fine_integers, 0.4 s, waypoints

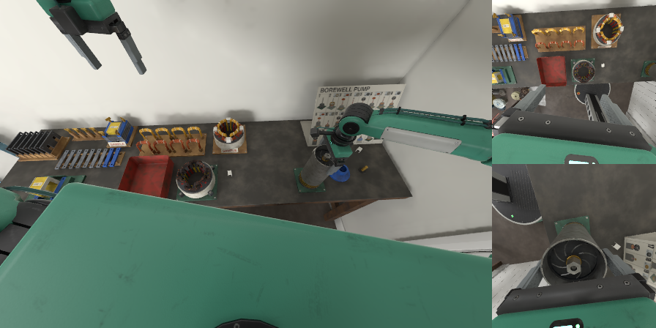R 511 -234 198, 0 -1 -100, 97 23 -1, 110. L 460 385 525, 0 0 -100, 0 -100 0, 110. Base. Camera 121 12 744, 49 9 -86, 18 -98 0
51140,-23360,19759,19441,24653,-146,11000,46018,38503,52512,31395,13,-19,11000,0,0,0

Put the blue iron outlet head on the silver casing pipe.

51583,-24070,25575,14893,27724,-214,11000,45994,38519,52513,31397,14,-4,11000,-2,4,0
